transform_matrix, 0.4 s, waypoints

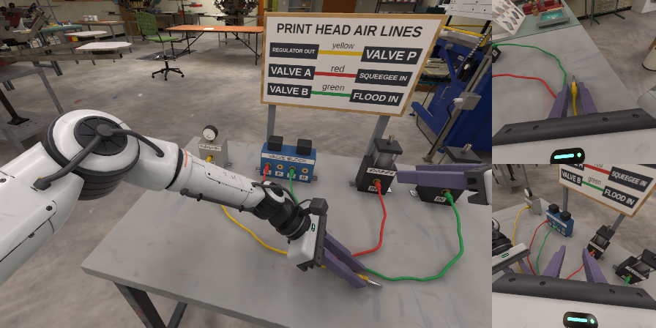R 527 -302 210, 74 34 -57, 42 -91 0, 43. L 416 -212 18, -23 -79 -57, -96 28 0, 25. Base. Camera 157 7 491, 80 6 -60, 7 -100 0
right matrix: 0.519 0.421 0.744 0.527 0.242 -0.907 0.344 -0.302 0.820 0.002 -0.572 0.210; gripper: 0.043
left matrix: -0.159 -0.960 -0.232 0.416 -0.549 0.281 -0.787 -0.212 0.821 0.002 -0.571 0.018; gripper: 0.025
base: 0.000 0.000 0.000

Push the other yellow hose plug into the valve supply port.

left matrix: -0.159 -0.960 -0.231 0.417 -0.549 0.280 -0.787 -0.212 0.820 0.002 -0.572 0.018; gripper: 0.000
